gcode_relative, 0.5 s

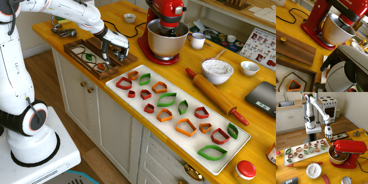R 536 227 996, -1 4 -100, 100 -9 -2, 24, tips 21 35 177, 22 99 178, 9 62 105, -14 58 93, -30 55 84. Base. Camera 39 -600 1649, 47 58 -67, 81 -58 6

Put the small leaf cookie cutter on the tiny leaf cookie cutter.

G91 G1 X43.4 Y-127.8 Z-0.3 A-0.3 B0.0 C-6.7 S23.4
M100 (ring) 0.1 -0.9 0.9
M100 (little) -0.6 -0.2 1.0
